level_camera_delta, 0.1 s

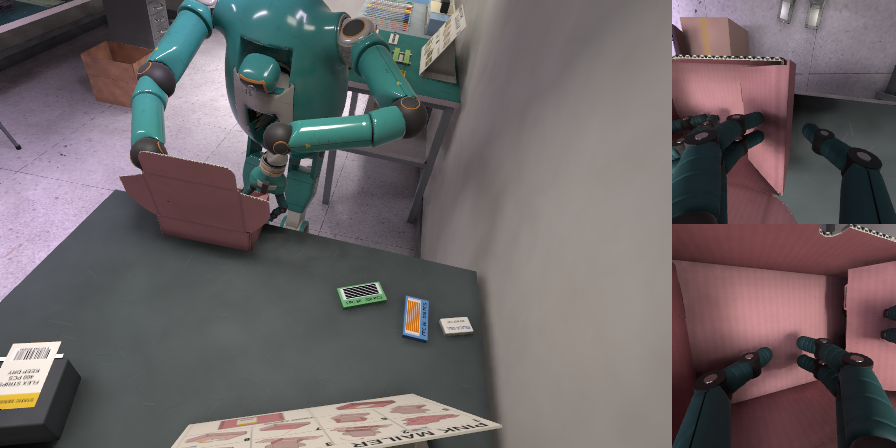R -257 731 751, 38 91 15, 92 -36 -15, 26, tips 0 -21 145, 12 22 146, -12 22 146. L -113 693 756, -19 98 3, 97 20 -17, 42, tips 0 29 146, 12 -30 146, -12 -30 147. Base. Camera 1558, 8 68 73, 99 -12 0

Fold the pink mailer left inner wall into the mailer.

R502510504501500499511t500489503i500501501m500500500 L506511495497500484497t500500500i500503501m500503500 B500500500
